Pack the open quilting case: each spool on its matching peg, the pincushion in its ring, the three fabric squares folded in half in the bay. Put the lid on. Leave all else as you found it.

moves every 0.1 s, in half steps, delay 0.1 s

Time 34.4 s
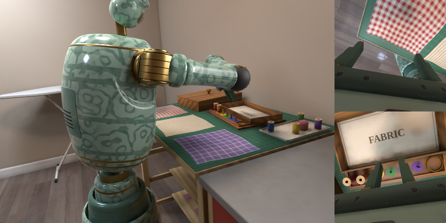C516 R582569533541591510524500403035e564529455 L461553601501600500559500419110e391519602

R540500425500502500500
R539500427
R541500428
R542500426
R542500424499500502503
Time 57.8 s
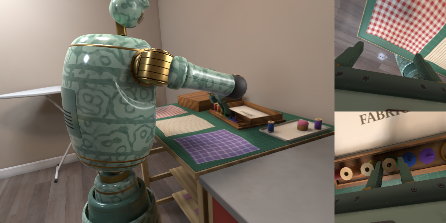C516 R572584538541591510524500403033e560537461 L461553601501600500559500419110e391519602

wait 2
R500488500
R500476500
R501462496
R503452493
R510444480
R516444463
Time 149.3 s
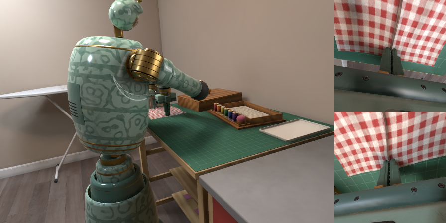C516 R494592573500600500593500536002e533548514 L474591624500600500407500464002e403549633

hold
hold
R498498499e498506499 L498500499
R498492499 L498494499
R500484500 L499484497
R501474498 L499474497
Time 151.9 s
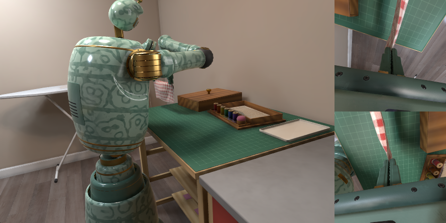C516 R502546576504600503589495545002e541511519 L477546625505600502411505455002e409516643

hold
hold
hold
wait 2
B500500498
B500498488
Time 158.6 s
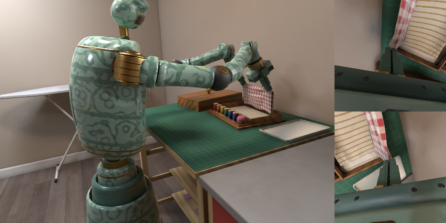C516 R617555518548587511585451519002e544527460 L604554571548587512416550480002e511526587

hold
hold
hold
hold
hold
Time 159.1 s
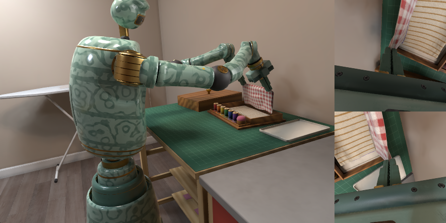C516 R617555518548587511585451519002e544527460 L604554571548587512416550480002e511526587

hold
R499504502 L497504501
R499508504 L497508503
R500514504 L497514503
R500516506499498502500 L495516502
R496522505 L490520503499500502500
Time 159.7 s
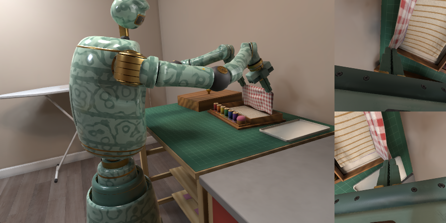C516 R617557518548587511585451519002e544528461 L604557572548587512415550480002e510528588

R490524503499500502500 L487524501499500504500
R486526499 L484526498499500504500
R481524495500500504500 L480524496499500504500
R479524494500500506500 L476524495498500506500
R476524495499500508500 L476524495498500506500
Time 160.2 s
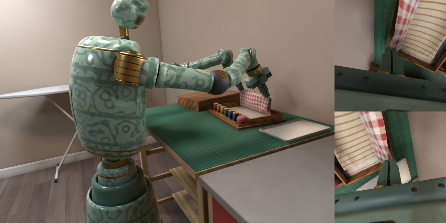C516 R614564518545589511586454520002e543533460 L600563572545588511414547479002e508533590

R476522495497500507500 L477524493500500506500
R475524492497500507500 L477524493499500508500
R477522493498500506500 L478522496499500508500
R476522495500500506500 L478522496497500507500
R475524497499500508500 L476524495497500507500
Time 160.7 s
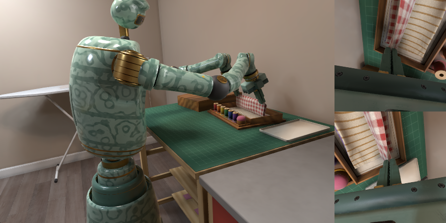C516 R608570517539591509589460521002e542537458 L594570571540591509411541479002e506536591

R474524494497500507500 L476522495499500508500
R474524494497500507500 L477522493499500508500
R477522493499500508500 L477524493497500507500
R477522493499500508500 L477524493498500506500
R474524494499500508500 L478522496500500506500
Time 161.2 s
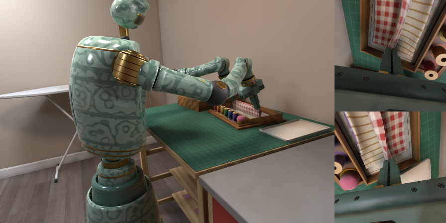C516 R602577516533594508592466521002e541541456 L589576569533594507409534478002e504540593

R476522495497500507500 L478522496499500508500
R476522495497500507500 L478522496497500507500
R476522495499500508500 L479520494497500507500
R479518494500500506500 L481518495499500508500
R484514496498500506500 L484516496500500506500
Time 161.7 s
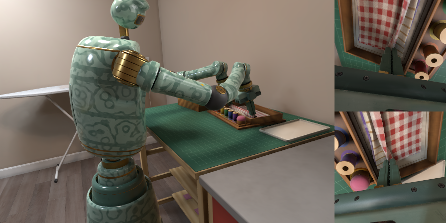C516 R596583514526596506594473522002e539545454 L583582568527596506407528478002e503543593

R486512497498500506500 L488512498498500506500
R490508498 L490508498
R493504497499500502500 L494504498499500502500
R496502499 L496502499
hold
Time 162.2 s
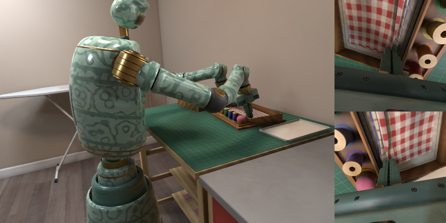C516 R593585514523597505595476522002e539546454 L581585567524597505406524477002e502544593

hold
hold
R498498499500500500512 L498498499500500500512
hold
hold
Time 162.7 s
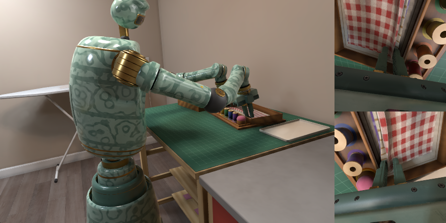C516 R593586514523597505595476522014e539546454 L581585567524597505406524477014e502544593

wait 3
R500494500 L500494500
R498488499 L500488500
R498480499501500503500 L498480499499500502500
R498474499 L498476499500500504500
R498470499499500504500 L498470499
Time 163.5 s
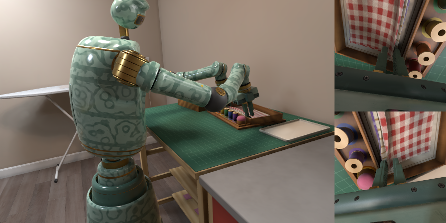C516 R593582514522597506595477522014e540545454 L581582567522597505405523477014e503542593

R494466498499500504510 L496464500499500504510
R492458499498500506500 L492458499498500506500
R488454498498500506510 L488454498498500506514
R486454497498500506500 L486454497500500506500
R485456494500500506507 L484456498500500506507
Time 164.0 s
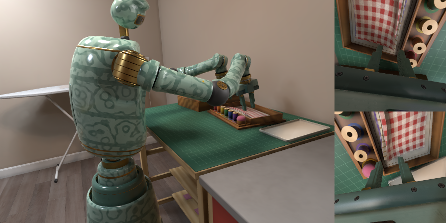C516 R591572513517598504596482522034e542539455 L579571567518598504404519477033e505536594

R484462496500500506500 L484462496500500506500
R486466497498502506504 L486468497498500506504
R491472496 L490472498
R493480497499500502500 L492478499499500502500
R496488499
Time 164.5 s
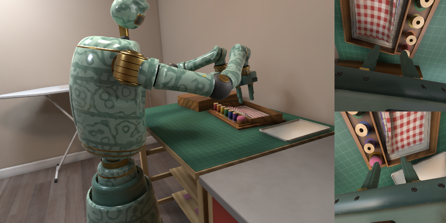C516 R588564512514599503597486522045e544534454 L576563566515599503404515477044e506531596

R498494499
L498500499
hold
R497500501500500500497 L497498501499500502500
R500502506 L495496507
R502504511500500500494 L490494515499498502503
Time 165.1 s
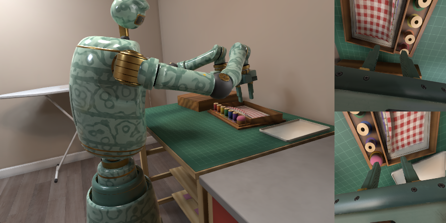C516 R588563512513599503597486522042e544534454 L575563567513599503404514477044e506530596

R505506519 L484494526499494504500
R506508524501500498492 L479492533499492504505
R507510531 L476490540498490506500
R510512536501500498493 L472488545500490506503
R512512541 L469486552497488507500
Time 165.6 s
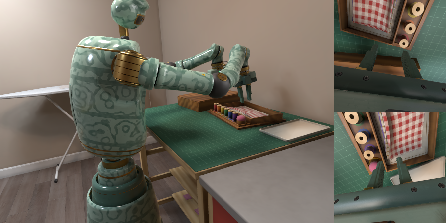C516 R590566519514599503597486522021e542533462 L570561575510599502405510471054e502528604

R511514543501500496493 L465486557497488507503
R511514543 L464486559496488509500e473488537
R511516543500500496495 L465486557498486510503e474486533
R513518539 L465486557499486508500e472486534
R510520536501500498497 L464488559498486506500
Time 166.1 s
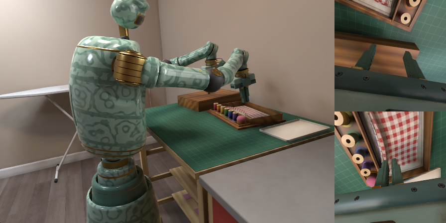C516 R593571530515599503596484522008e539529475 L562558589503600501408503460060e494525614

R506520528 L465492562499484504500
R502520522 L467496562499484502504
R502520518 L469496559499484502500
R501522515 L469496557500484500500
R499520513 L472496549502486501500
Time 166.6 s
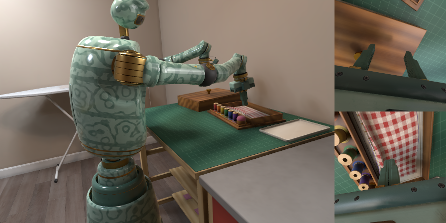C516 R595576537516599504596484522000e535525484 L553556605500600499415500447064e484523623

R498518510 L475498542502490501500
R499514508 L480498535500492500500
R500512506 L484498530500492500500
R500506506 L488498521500494500500
R499504504 L493498512500496500500
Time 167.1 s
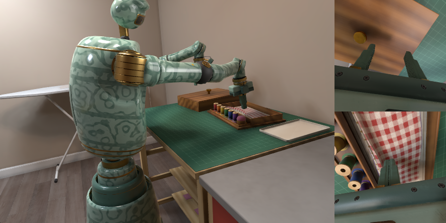C516 R595581539516599504596484522000e532523489 L548556616500600500420500440064e479522627

L496498505
hold
hold
R496502499
R493504497
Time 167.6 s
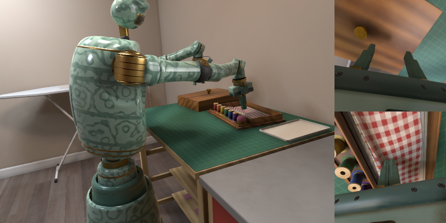C516 R594582540516599504596483522000e532524489 L547556617500600500421500439064e478522627

R488506498
R484506496
R483506495
R483504495
R484504498
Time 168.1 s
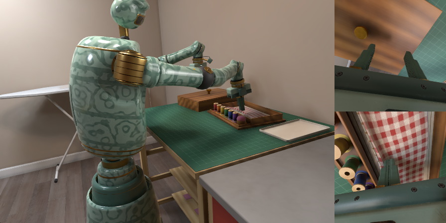C516 R591583539516599504596483522000e535531482 L547556617500600500421500439064e478522627

R484508496
R486508497
R488508498
R490506498
hold
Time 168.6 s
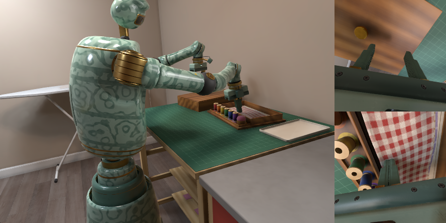C516 R588585538516599504596483522000e535536479 L547556617500600500421500439064e478522627

R496502499
hold
hold
hold
R500492500
R500484500
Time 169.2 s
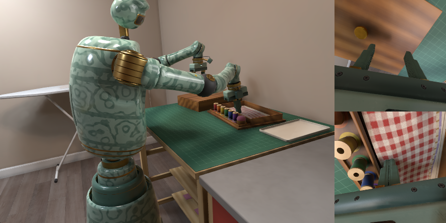C516 R587586538516599504596484522000e535536479 L547556617500600500421500439064e478522627

R498474499
R498468499
R497460497
R494454493501500498500
R487446489
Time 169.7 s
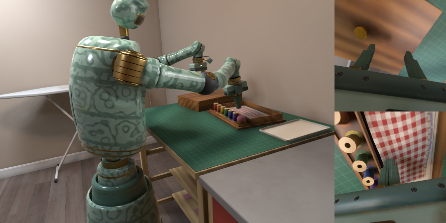C516 R587577537516599504596483522000e536534477 L547556617500600500421500439064e478522627

R479444481500500500509
R473450470503502503500e517504457
R470460456509508505516
R471472443514512508500
R471482437519516512516
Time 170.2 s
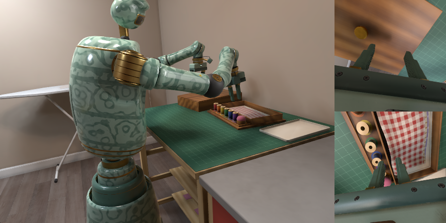C516 R580565528515598509597484516024e541537464 L547556617500600500421500439064e478522627

R472488435521518512500
R472488433521518512516
R473490436519518512500
R475490439518518514512
R477490444518516514500
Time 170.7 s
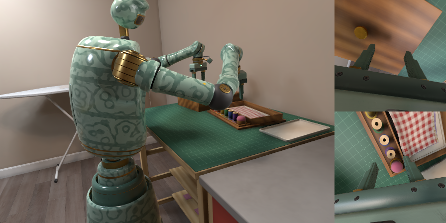C516 R573562512508596525600492498068e542542441 L547556617500600500421500439064e478522627

R479490449517514511508
R482494459514512508500e485516449
R485494466510508506504e486514460
R489494474509506505500e488510470
R493496480507506505500
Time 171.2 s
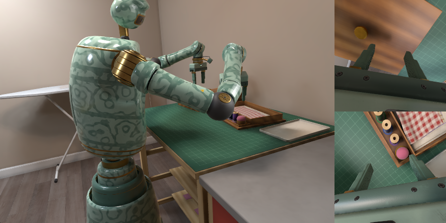C516 R569559501505593536599499488080e538546427 L547556617500600500421500439064e478522627

R494498489
hold
hold
hold
L505500504
L512502507
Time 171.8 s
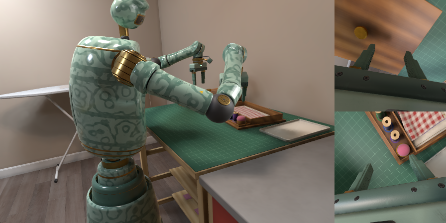C516 R569559500505593537599500487080e538546425 L547556617500600500421500439064e479522627

L519502512
L525502514500500500497
L531504519
L536506523501500498496e534510474
L538508523
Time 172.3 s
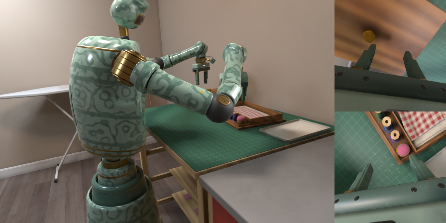C516 R569559500505593537599500487080e538546425 L554557621500600499421499439058e485523622

L536512523
L531514519502500501500
L527518515
L519520512
L512520509501500498497
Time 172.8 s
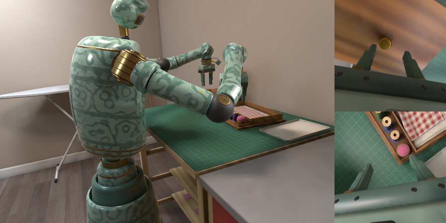C516 R569559500505593537599500487080e537546426 L563561626499600499421499439058e493523615

L509516505
L506508502
L504502501
L499500502
hold
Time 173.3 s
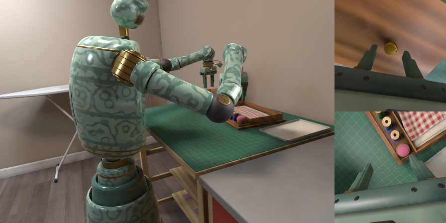C516 R569559500505593537599500487080e537546425 L564564627500600500421500439055e495524613

hold
L499506497
L499516497500500500497
L498524499
L498526499
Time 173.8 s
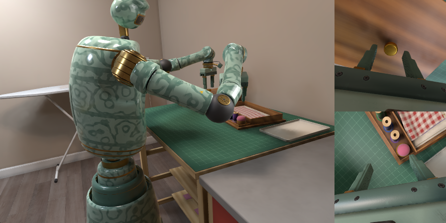C516 R569559500505593537599500487080e537546425 L564567627500600499421500439052e494526613

L498524499
L499520497
L498516499
L498512499500500500497
hold
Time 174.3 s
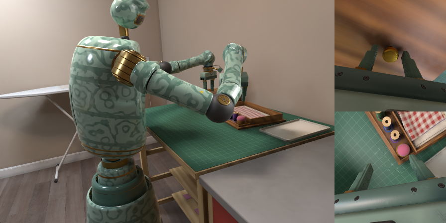C516 R569559500505593537599500487080e537546425 L564572627500600500421500439051e494528613

hold
hold
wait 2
L500498500500500500460
L498498499500500500460
L498498499501500498460
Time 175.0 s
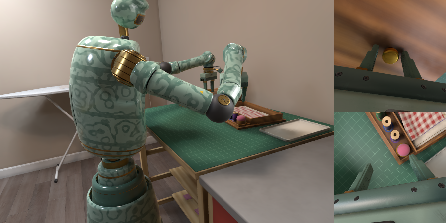C516 R569559500505593537599500487080e537546426 L564573627500600499421500439031e494528613

L498498499501500498490
L498498499500500500490
L500498500500500500490
hold
hold
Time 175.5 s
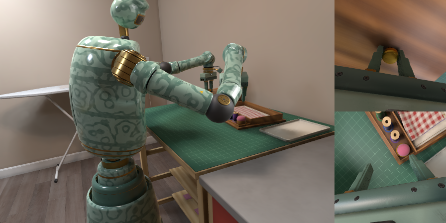C516 R569559500505593537599500487080e537546426 L564573627500600499421500439031e494529613

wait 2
L498496499
L498490499
L496484499
R499498497 L496478499
L496472499
L494466498
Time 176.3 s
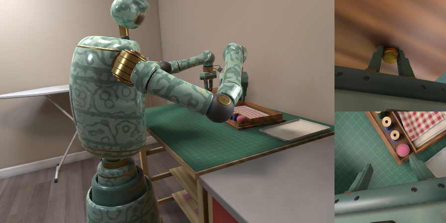C516 R569559500505593537599500487080e537546425 L564570626500600499421500439031e493527614

L490464494
L484464492
L477464489
L471466487
L466470482
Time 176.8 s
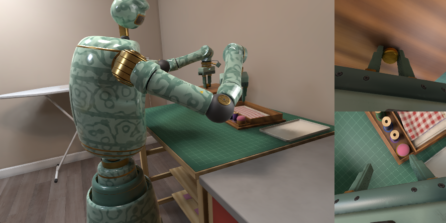C516 R569559500505593537599500487080e537546425 L560562625500600500421500439031e489525619

L464472482500500500500
L463474484
L465474484
L472476485
L475478488
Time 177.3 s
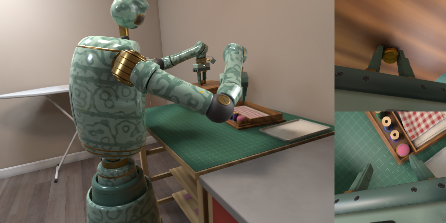C516 R569559500505593537599500487080e537546425 L551556620500600500421500439031e481522625

L478482489
L482486491
L486488492
L490490494
hold
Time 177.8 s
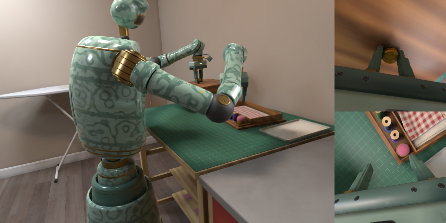C516 R569559500505593537599500487080e537546425 L547553618500600500421500439031e478520627

L496494499
hold
hold
B500500499
B500500489
B500500472
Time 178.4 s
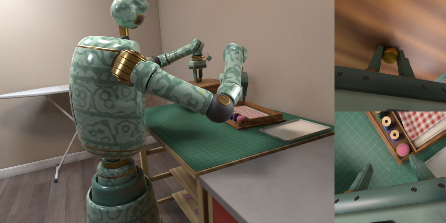C516 R569559499505593537599500486080e537546424 L547553617500600499420500440031e479520627

B499500454
B499500444
B499500443
B499500453
B499500470
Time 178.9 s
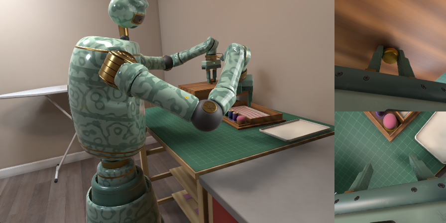C516 R567559473512593536595500468080e522546406 L567552593500600500411500455031e502520616

hold
hold
hold
hold
hold
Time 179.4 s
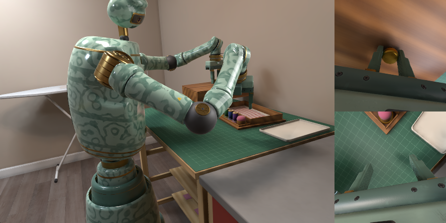C516 R566559471512593535594500466080e520546404 L569553591500600500410500457031e504520614

L499496497500498500500
L500496494500494500500
L500496489500492500500
L501496486500490500500
L502496484500488500500
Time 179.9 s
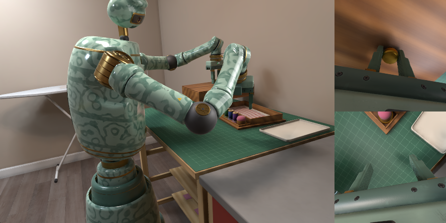C516 R566559471512593535594500466080e520546404 L569553589500600499412500452031e505520614

L503496482500484500500
L505496476500482500500
L505494472500480500500
L505494470501478498500
L505496470500476500500
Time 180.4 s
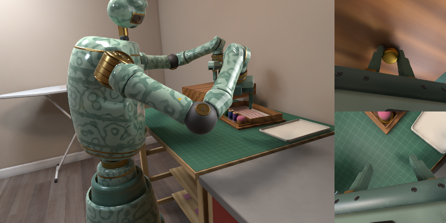C516 R566559471512593535594500466080e520546404 L571552583500600500423500437031e507518611

L507496466500474500500
L507496466500472500500
L507496464500472500500
L507494466500474500500
L507494466500474500500
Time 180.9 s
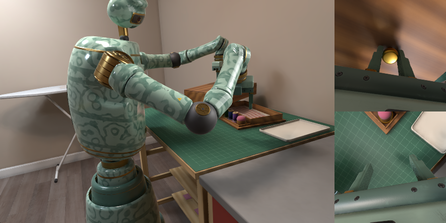C516 R566559471512593535594500466080e520546404 L573552574500600500442500419031e511516607

L509496465500472500500
L511496466500472500500
L511496466500474500500
L512496468501474498500
L512496468501474498500
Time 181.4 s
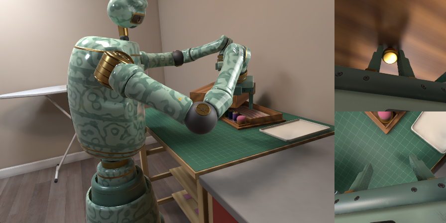C516 R566559471512593535594500466080e520546404 L576552565500600500465500406031e516513602

L514496469500472500500
L517496468500472500500
L517496468500472500500
L517496468500472500500
L518498470498474499500e519500469
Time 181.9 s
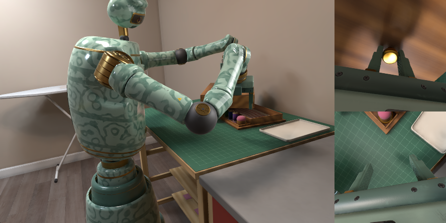C516 R566559471512593535594500466080e520546404 L581553557499600500492500400031e520511594

L521496469501474498500
L521498469501472498500
L521496469500472500500
L520496471500474500500
L519496473500474500500
